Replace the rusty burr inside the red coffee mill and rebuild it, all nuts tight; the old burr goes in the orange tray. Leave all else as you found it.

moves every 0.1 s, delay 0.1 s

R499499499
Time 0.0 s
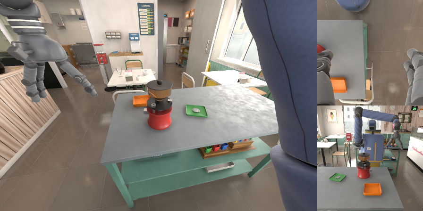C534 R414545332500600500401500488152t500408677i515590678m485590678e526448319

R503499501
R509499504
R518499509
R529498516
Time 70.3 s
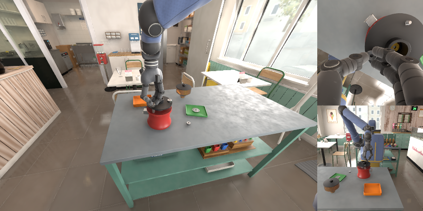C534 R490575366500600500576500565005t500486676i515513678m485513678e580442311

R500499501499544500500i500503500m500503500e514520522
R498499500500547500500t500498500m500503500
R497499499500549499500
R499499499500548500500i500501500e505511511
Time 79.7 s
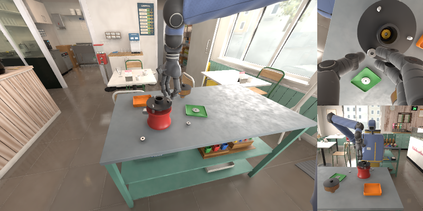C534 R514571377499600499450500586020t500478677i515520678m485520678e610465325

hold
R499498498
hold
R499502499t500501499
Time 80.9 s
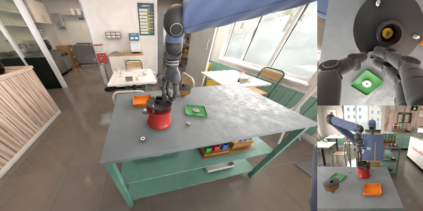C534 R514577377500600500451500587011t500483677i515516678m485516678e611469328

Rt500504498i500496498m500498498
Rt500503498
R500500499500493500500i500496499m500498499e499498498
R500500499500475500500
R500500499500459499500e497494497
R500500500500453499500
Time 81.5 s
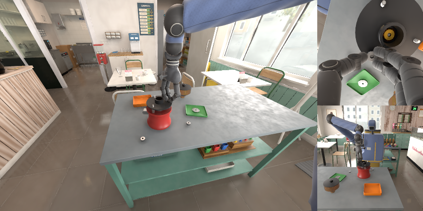C534 R514577377499600500444500583010t500484676i515516678m485516677e610468327

R500500500500453500500e496493495
R500500500500453500500
R500500499500453499500e495493495
R499501500500452499500
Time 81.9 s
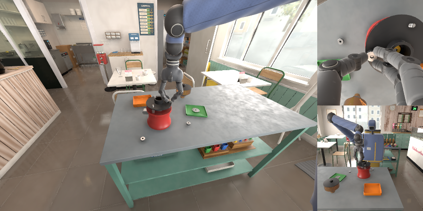C534 R514577378500600500402500519009t500484676i515516678m485515677e609465325

R499500500500453500500e495492495
R499500500500453500500
R499501499500452500500e494492495
R498500499500452500500
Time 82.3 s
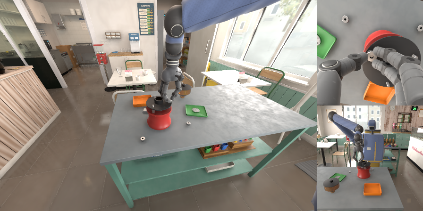C534 R514577378500600500410500457009t500484676i515515678m485515677e606461322

R498500499500452500500e493492494
R498501499500451500500
R498500499501450500500e492491494
R498500498501451500500
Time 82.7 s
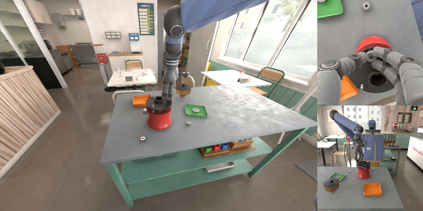C534 R514577379500600499462499407009t500484676i515515677m485515677e602456319

R498501498500451500500e492492494
R498501498500451500500
R498500498500452500500t500504499m500501500e491492494
R498501498500451500500
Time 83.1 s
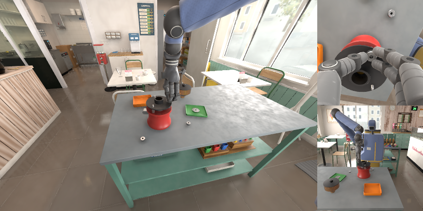C534 R513577379500600500544500410009t500483676i515515677m485514677e599452316

R498501497500450500500e490491493
R499501497500451500500
R499501497500451500500e490491492
R499501497500451500500
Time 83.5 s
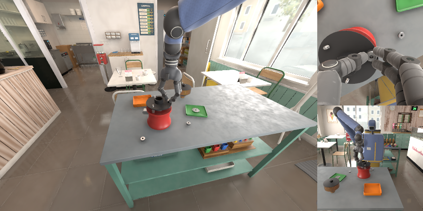C534 R513577378500600500593500464009t500484676i515515677m485515677e594447312

R499501496500450500500
R500501497500450500500e489491492
R500501497500451500500
R500498497500462500500t500501499i500498499
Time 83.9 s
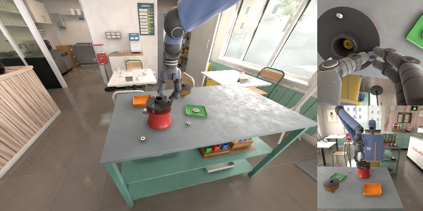C534 R513577378500600500596500528009t500484676i515515678m485516677e589442307

R500493498500482500500t500499500i500499500e502499497
R500491498500507500500i500501500e519514512
R499494499500530500500m500499500e534530529
R500498501500544500500t500498500m500500501e528529529
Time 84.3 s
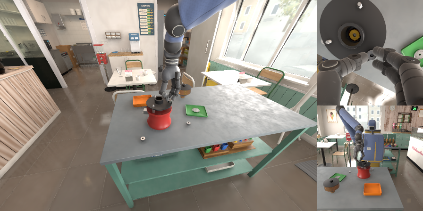C534 R513575378500600500580500561009t500484675i515515677m485516677e591443307

R499500501500549500500t500498501i500502500m500501501
R497498499500549499500t500498501
R498498499500548499500m500501500e506511510
R499499500500548500500m500501500
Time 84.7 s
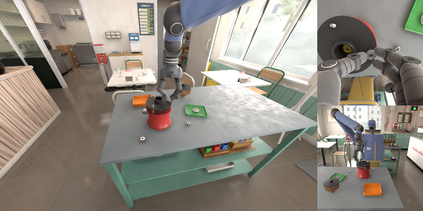C534 R513575378500600500600500494012t500482676i515517678m485516678e600452315

R500499500500548500500e508511510
R501499500500548500500
R500499500500548500500e507511509
R500499500500548500500
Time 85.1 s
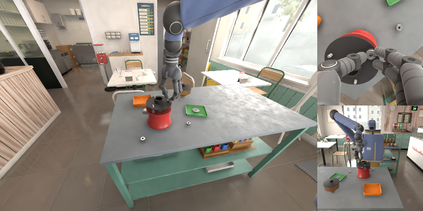C534 R513575378500600500569500428013t500481676i515517678m485517678e603457319

R500499499500549500500e506511509
R500500499500549500500
R500499498500549500500e506510508
R500499498500548500500
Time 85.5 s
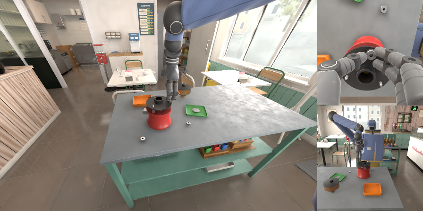C534 R514575379500600500502500400013t500481676i515517678m485517678e606461323

R500498498500547500500
R500499499500546500500e504510507
R500499498499546500500
R500499497499547500500e504509507
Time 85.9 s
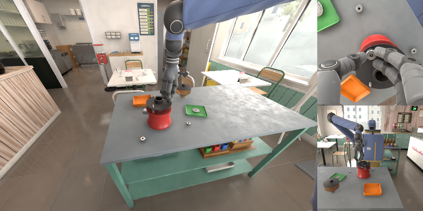C534 R514575378500600501442500419013t500481676i515517678m485517678e609465325

R500499498500546499500
R499499498500546499500
R499499497500546500500e505510505
R499499498500547500500
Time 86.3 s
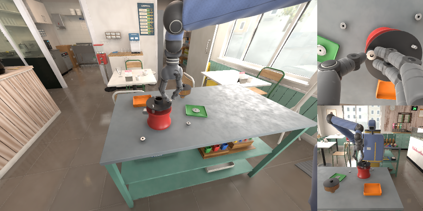C534 R514575378500600500401500486013t500481676i515517678m485517678e610469328

R499498498500547500500e504509505
R498498498500546500500
R498499497500545500500e504508506
R499499498500545500500
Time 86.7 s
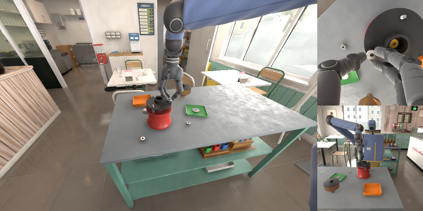C534 R514574377500600500416500555013t500481676i515517678m485517678e612472330

R499502498500534500500t500504500i500496500m500496500e502506504
R499508498500515500500e499501501
R498507498e499499500
R499503499i500499500m500499500
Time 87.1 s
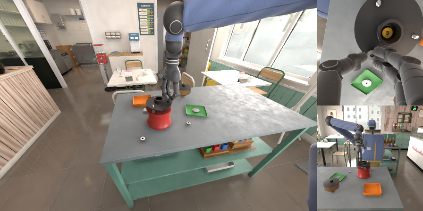C534 R514577377500600500451500587009t500484676i515515678m485515678e612474331

Rt500504498i500498499m500498499
R499502499500500500500
hold
hold
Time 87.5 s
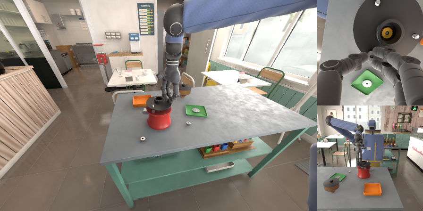C534 R514577377500600500452500588007t500485676i515514677m485514677e612473331

R500501499500487500500
R500501499500468500500e499498498
R500501499500456499500
R500501499500453499500e497494496
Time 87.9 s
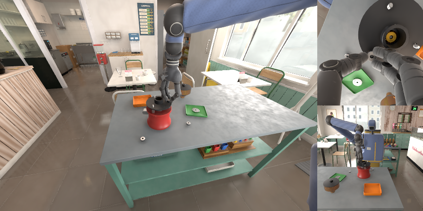C534 R514577377500600500427500569007t500485676i515515677m485514677e612472330

R500501500500453500500
R499501500500452500500e498495496
R499501499500452500500
R499501499500452499500e496493496
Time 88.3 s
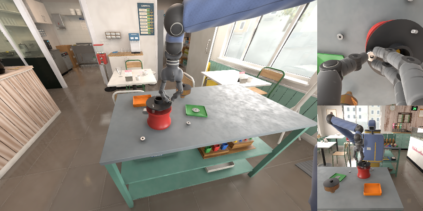C534 R514577378500600500400500504007t500485676i515515677m485514677e610469328

R499501500500452499500
R499501499500453500500e496493496
R499501499500452500500
R498501499500452500500e495493496
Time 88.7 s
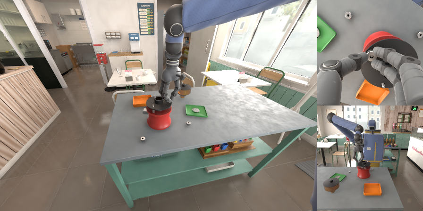C534 R514577379500600500422500438007t500485676i515515677m485514677e608465325

R498501499500452500500
R498501498500451500500e494493495
R498501498500451499500
R498501498500451499500e493492495
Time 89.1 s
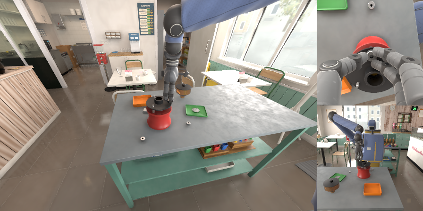C534 R513577379499600500475500403007t500484676i515514677m485513677e606461323

R498501498500451500500
R499501497500450500500e495492494
R499502497500450500500
R499501497500450500500i500499500m500500501e493492494
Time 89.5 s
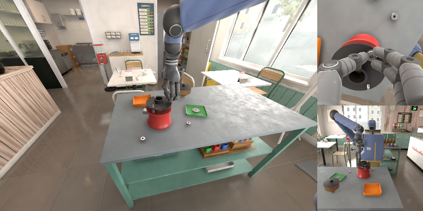C534 R513577379500600500555500416007t500484676i515514677m485513677e602457320

R499501498500450500500
R499501497500450500500e492491493
R499501497500451500500
R499502497500451500500
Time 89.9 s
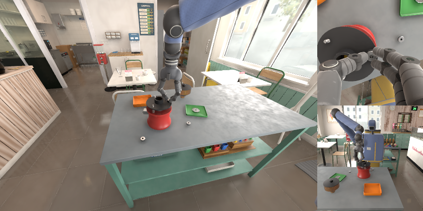C534 R513577378500600500595500467007t500484676i515514677m485513677e599452316

R500501497500450500500e492491493
R500501497500450500500
R500502497500451500500e491492492
R500498498500465500500t500501500i500499500
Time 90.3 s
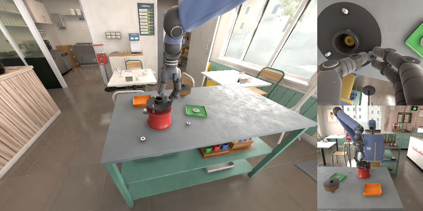C534 R513577378500600500588500548007t500485676i515515677m485513677e595448312

R500492498t500499500i500500499e504502500
R499492499500511500500t500497500i500501500m500501500e522521518
R499496500500532500500m500503500e534539535
R500499501500544500500e526536531
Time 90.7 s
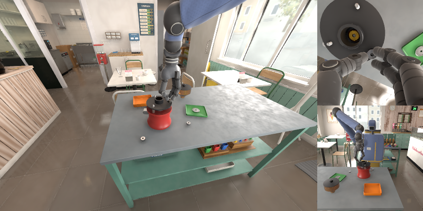C534 R513575378500600500581500559007t500484676i515515677m485513678e598449313

R499499501500547500500t500498501i500502501m500503500
R497497499500547499500
R498498498500548499500e504510510
R499499500500549500500
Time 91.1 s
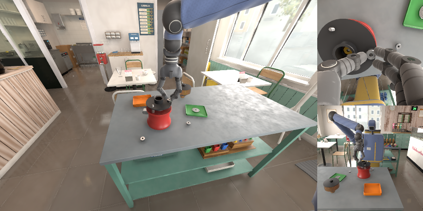C534 R513574378500600500599500483013t500481676i515517678m485517678e605460322

R500500500500548500500m500501500e506510508
R501500500500548500500
R500498500500548500500
R500499499500546500500e501503502
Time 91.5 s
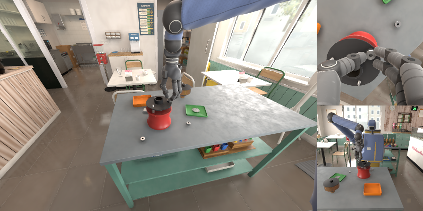C534 R513575378500600500568500427014t500481677i515517678m485517678e608464325

R500499499500544499500
R499498499500543499500e502505504
R500500499500544500500
R501499499500546500500e506510506
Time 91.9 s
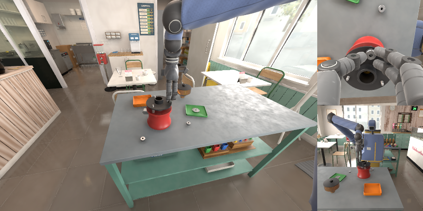C534 R514575379500600500498500400014t500481677i515517678m485518678e608466326

R501499499500547500500
R500498498500547500500e505509506
R499499498500546500500
R499499497500546500500e504509506
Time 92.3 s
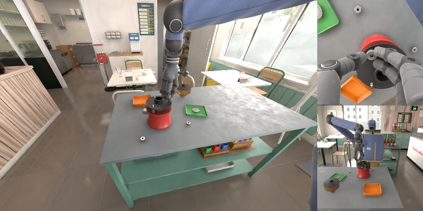C534 R514575378500600500432500427014t500481677i515517678m485518678e611470328

R500499498500546500500
R500499498500546500500e504509505
R499499498500546500500
R499498497500545500500e503508505
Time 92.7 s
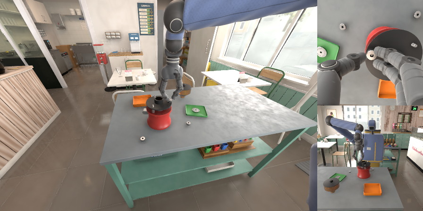C534 R514575378500600500401500489014t500481677i515517678m485518678e612473330

R499499497500545500500
R499499498500544500500e501504503
R499499498500543500500e497493495
R498498498500543500500e497493496
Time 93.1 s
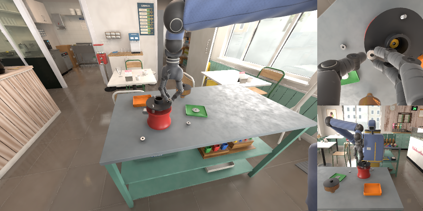C534 R514575377500600500416500555014t500481677i515517678m485518678e613475332

R498499497500541500500t500503500i500497500m500497500
R499504499500526500500t500505500i500496500m500496500e501504503
R499509499500509500500t500504500m500496500e499500500
R498506498t500503499i500498499m500498499
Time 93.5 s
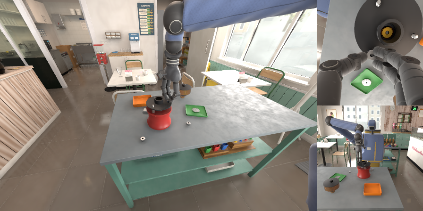C534 R514576377500600500450500587010t500483677i515515678m485516678e612474331

Rt500504498i500496499m500497499
hold
hold
R500502499500480500500e500499499
R500502499500460500500
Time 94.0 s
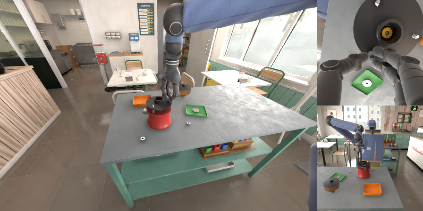C534 R514577377500600500452500588007t500485676i515514678m485514677e612473331

R500502499500453500500e498496497
R500502500500453499500
R499501499500453499500e496495497
R499501499500453500500e497494496
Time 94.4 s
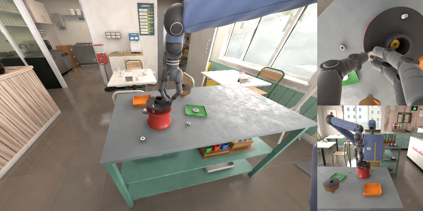C534 R514577378500600500408500540007t500485676i515515678m485514677e611470329

R500502500500452500500
R499502499500451500500e496494497
R499502499500453499500
R499502499500453499500e495494496
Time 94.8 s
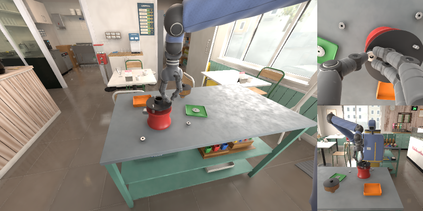C534 R514577378500600500405500469007t500485676i515514678m485514677e609467326

R499502499500453500500
R499502499500453500500e496494496
R499502499500452500500
R498501498500451500500e494492495
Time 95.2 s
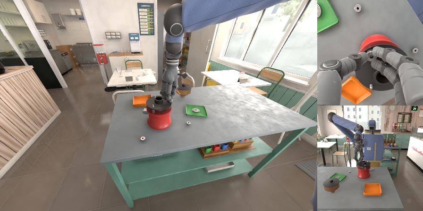C534 R514577379500600500440500420007t500485676i515514678m485513677e607463324

R498502498500450500500
R498502498500450499500e493492495
R498502498500451500500
R498502498500451500500e494492494
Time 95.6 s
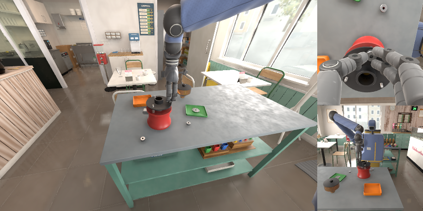C534 R513577379500600500519500402007t500484676i515514678m485513677e603458321

R499502498500450500500
R498501497500451500500
R499502497500450500500e493491493
R499502497500450500500m500499500
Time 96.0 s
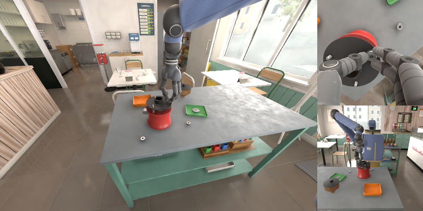C534 R513577379500600500575500434007t500484676i515514678m485513677e600454318

R499501497500450500500
R499502497500451500500e493492493
R500502497500451500500
R500501497500450500500e492491492
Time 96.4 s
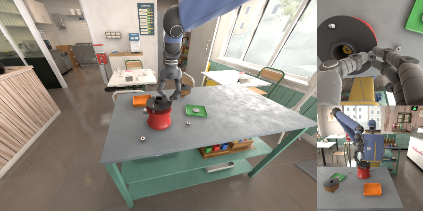C534 R513577378500600500599500511007t500484676i515514678m485513677e596449314

R500500497500456500500t500503499i500497499m500499500
R500496498500472500500t500501500i500499500m500499500e500498497
R499492498500495500500t500499500i500501500m500501500e510508506
R499493499500520500500t500497500i500502500m500503500e526528525
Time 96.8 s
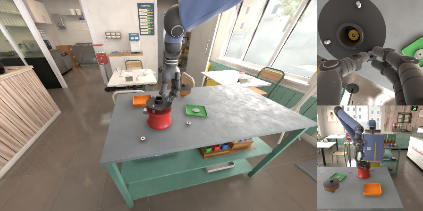C534 R513576378500600500577500563007t500485676i515514678m485514678e594446310

R499497500500539500500m500503500e532539535
R500499501500546500500i500503500m500503500
R498499500500548500500t500498500
R497498499500548499500t500499501
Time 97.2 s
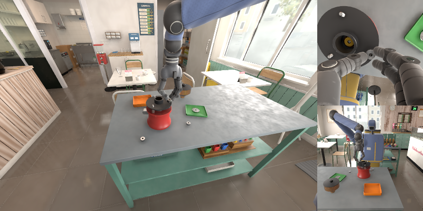C534 R513575378499600500597501522011t500482676i515516678m485516677e604458319

R498499499500548499500m500501501
R499499500500548500500e505511508
R501499500500548500500
R501499500500548500500e505510508
